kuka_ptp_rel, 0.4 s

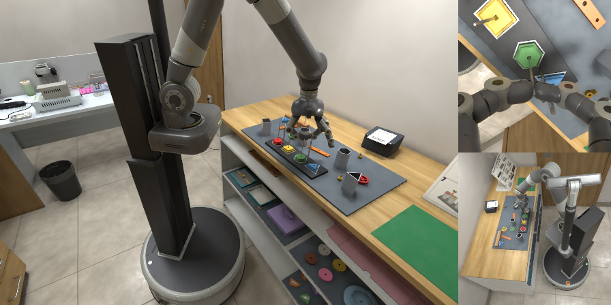R joints -6 18 10 122 -18 41 8, 510 111 124, 9 0 -100, 100 4 9, 0, tips 0 -13 158, 30 94 176, 0 8 159, -30 94 177. Torso joints 774. Base. Camera 406 -703 605, -20 79 -58, 97 23 -2

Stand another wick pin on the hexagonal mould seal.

PTP_REL {A1 -0.15, A2 1.28, A3 -0.27, A4 0.42, A5 0.03, A6 -1.97, A7 0.90}
GRIP(0.4)
